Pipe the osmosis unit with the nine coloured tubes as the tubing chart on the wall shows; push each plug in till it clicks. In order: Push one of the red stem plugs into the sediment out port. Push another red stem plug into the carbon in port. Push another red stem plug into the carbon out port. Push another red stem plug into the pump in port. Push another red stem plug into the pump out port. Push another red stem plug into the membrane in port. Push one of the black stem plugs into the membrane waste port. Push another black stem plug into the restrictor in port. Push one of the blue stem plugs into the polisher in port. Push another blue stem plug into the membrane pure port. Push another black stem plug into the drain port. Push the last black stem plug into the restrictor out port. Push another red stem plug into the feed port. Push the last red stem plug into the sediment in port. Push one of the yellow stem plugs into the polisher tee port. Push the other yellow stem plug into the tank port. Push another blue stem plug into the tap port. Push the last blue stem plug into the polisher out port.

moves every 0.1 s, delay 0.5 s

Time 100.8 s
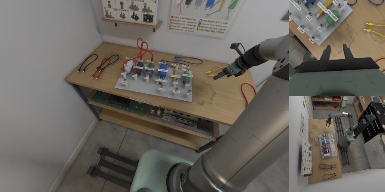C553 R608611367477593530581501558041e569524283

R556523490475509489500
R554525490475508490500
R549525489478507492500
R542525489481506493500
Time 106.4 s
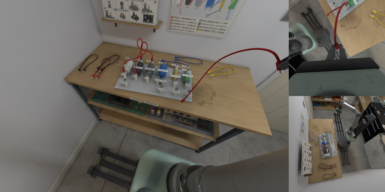C553 R602550318482597515566501576014e551514247

R446489521503497509500
R447491527503501508500
R451493532503506507500
R456495534502510506500
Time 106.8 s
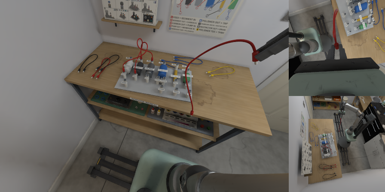C553 R577542319466593516544501590014e546514239

R462498536502513505500
R468500536502515504500
R474501534502515503500
R479501532502515502500
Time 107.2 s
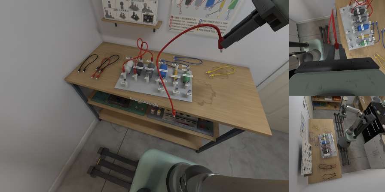C553 R553537327454587518538501593014e545514238

R483502528501514501500
R486502524501512501500
R490502521501511501500
R493502516501509501500
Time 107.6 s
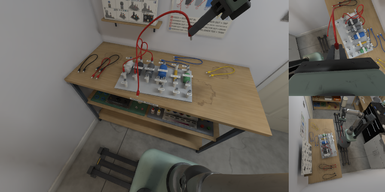C553 R536536342452583528553502584014e545514241

R496501508
hold
hold
hold
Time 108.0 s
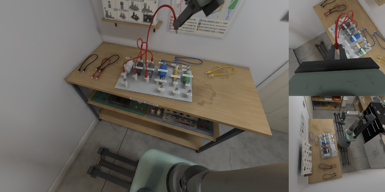C553 R528537354457582539569502572014e545514244

hold
hold
hold
hold
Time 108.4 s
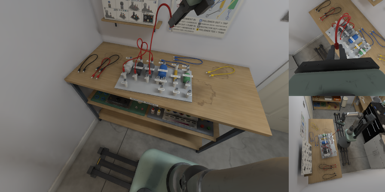C553 R526537358460581543575502567014e545514246

hold
hold
hold
hold
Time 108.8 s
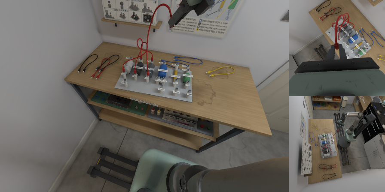C553 R526537358460581543575502567014e545514246

hold
hold
hold
hold
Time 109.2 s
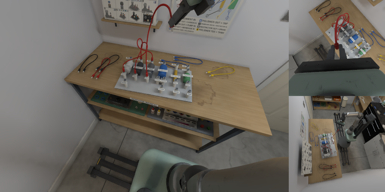C553 R526537358460581543575502567014e545514246

hold
R497514495
R495529490
R494541487
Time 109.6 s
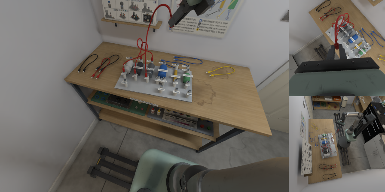C553 R526537358460581543575502567014e545514246

R495549488
R495553488
R495553489
R498553493
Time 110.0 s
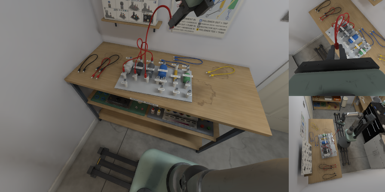C553 R525540357460581543575502566014e545514244

R500553498
R500554501
R499553503501500500500
R496550510503500502500
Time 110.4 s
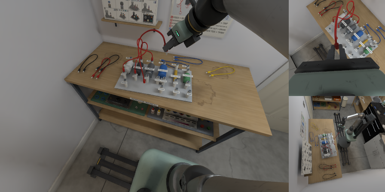C553 R523560352460581543575502567014e543514236

R494547518505500505500
R491542528507500507500
R489534537509501508500
R486524544510501507500
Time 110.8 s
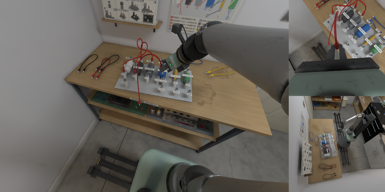C553 R522584350460581543575502567014e544514238

R485515548509500507500
R484508550508500507500
R485505549508500506500
R486506541507500505500
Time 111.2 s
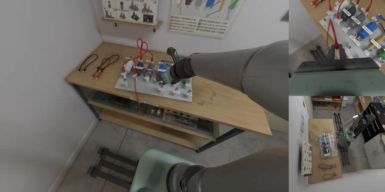C553 R519605358455575548574502567014e546514253

R489509534505500504500e497515532
R492510525
R494510517
R497505508501501501500
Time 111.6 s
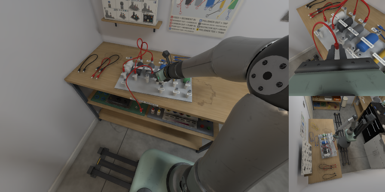C553 R513614378448564556574502567014e547519275

hold
R500499500
hold
hold
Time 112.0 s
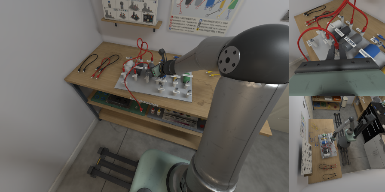C553 R508618393445558560574501567014e547525289

hold
R500501500
R500503500
R500504500500500501500
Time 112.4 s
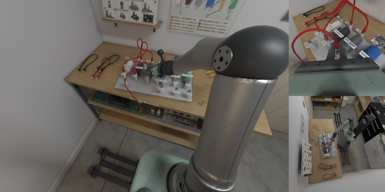C553 R507619395445557561575501567014e546526292

R500505500
R500505500
R499504500501500500500
R499504499
R500504500
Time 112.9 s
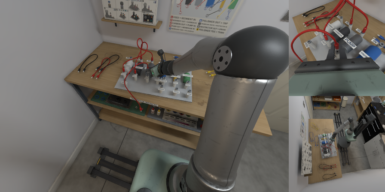C553 R507620395445557561575501566014e546526292

R500505500500500501500
R500505500
R500505500
R500505500
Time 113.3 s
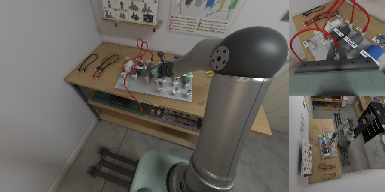C553 R507622395444556562575501567014e546527294

R500505500
R500505500
R500505500
R500505500
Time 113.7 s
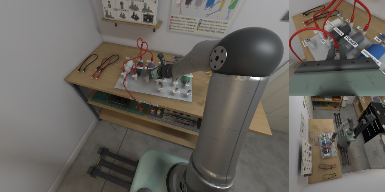C553 R507624395444555562574501567014e546528295

R500506500
R500508500
R500509500
R500508500
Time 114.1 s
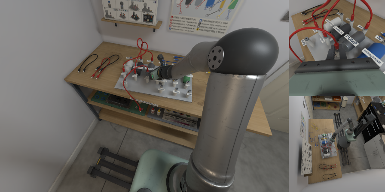C553 R507626395444555562574501567014e546529296

R500510500
R500511500
R500512500
hold
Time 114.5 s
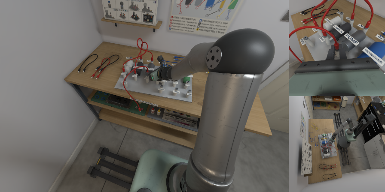C553 R507628395444555562574501567014e546530298

hold
R500506500
R500504500
R500501500
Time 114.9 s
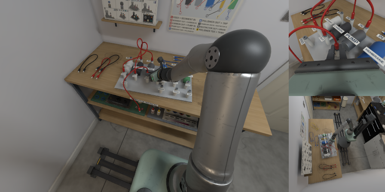C553 R507629395443554562574501567014e546530299

R500499500
hold
hold
hold
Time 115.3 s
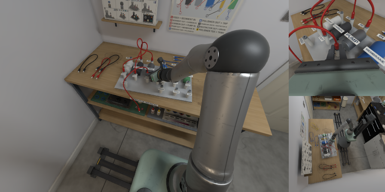C553 R507629395443553563574501567014e546530299

hold
R500499500500500500513
hold
R500500499500500500503
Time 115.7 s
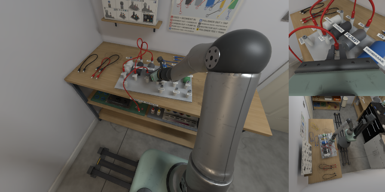C553 R507629395444555562575501567014e546530298

R505496495
R511487488
R517476482500500499500
R519466479499500498500
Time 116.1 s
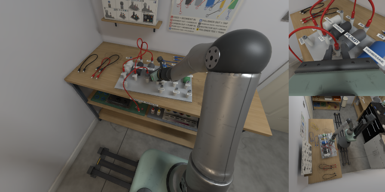C553 R507629395444555562575501567027e546530298

R515457483496500496500
R508450491494501493500
R502446497493501490500
R500444500493501489500
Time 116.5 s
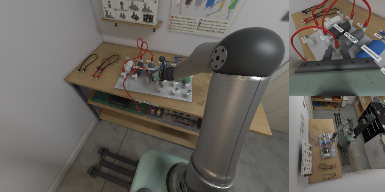C553 R510625391444555562575501567030e547528295

R497444500492501488500
R494446498491503486500
R486457492489505483500
R476472486488508480500
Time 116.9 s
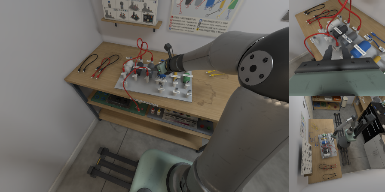C553 R516605385449563559575499566030e547519277

R470495483487511479500
R469519481487513479500
R474536485487514480500
R481544489486513480500
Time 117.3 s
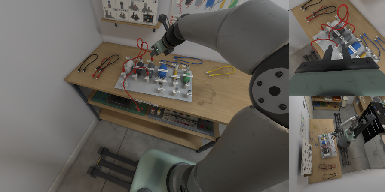C553 R514581384465579551576492564030e543516267

R489548494485513482500
R493548497485512484500
R497543499486510486500
R499537500488508489500
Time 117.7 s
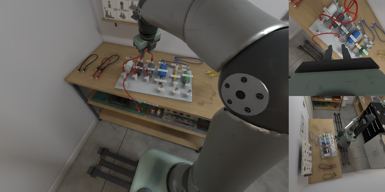C553 R501582377499593537582479554030e536517270

R500529501491506492500e479523523
R501522501493505494500
R500513500496503496500
R501505500
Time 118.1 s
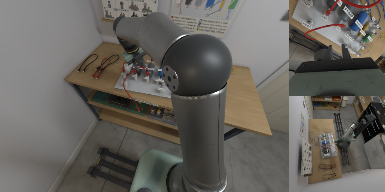C553 R497602374529595514584468544030e522526286

hold
hold
R500498500
R500487499504501502500
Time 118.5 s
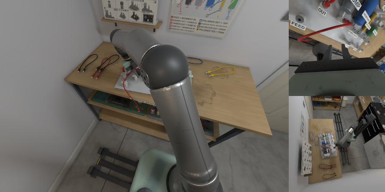C553 R497614375541591498584463541030e512536297

R500475498509503504500
R499468492515506506500
R497469487519509508500
R494481480522512507500
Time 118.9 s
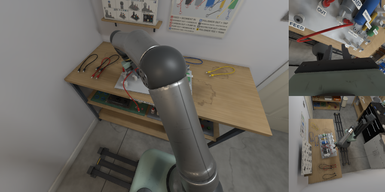C553 R497614375542591498583463541030e511537298

R493498476523514506500
R490515472522515504500
R490526471521516503500
R487538474519517502500
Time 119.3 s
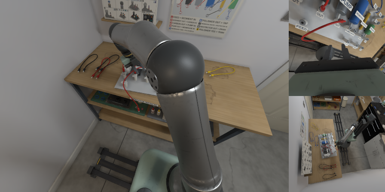C553 R497603372535593511588463528030e515531290

R486547478517517501500
R486552483514516499500
R486553486511514499500
R487554489509513499500
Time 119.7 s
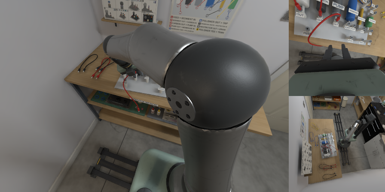C553 R493605362533588535594466496030e520521272

R488555492507513499500
R489556494506512499500
R490555495506511499500
R493551497505509498500
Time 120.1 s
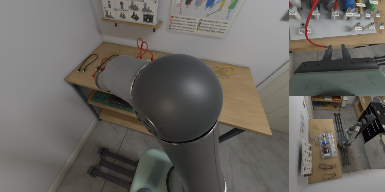C553 R487626352543578546589470466030e510524270

R496547499504508499500
R501540502503506499500
R503533504502504499500
R506525505501503500500
